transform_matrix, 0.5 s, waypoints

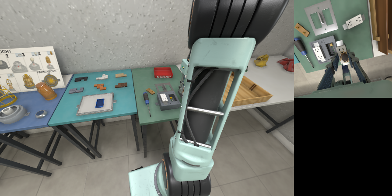R 415 -235 124, 0 0 -100, -9 -100 0, 32. Base. Camera -2 115 549, 68 -18 -71, -26 -97 0
matrix: 0.996 -0.093 0.002 0.415 -0.093 -0.996 0.001 -0.235 0.002 -0.001 -1.000 0.124; gripper: 0.032
base: 0.000 0.000 0.000

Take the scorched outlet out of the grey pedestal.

matrix: 0.996 -0.083 -0.008 0.396 -0.084 -0.996 -0.004 -0.288 -0.008 0.005 -1.000 0.060; gripper: 0.000
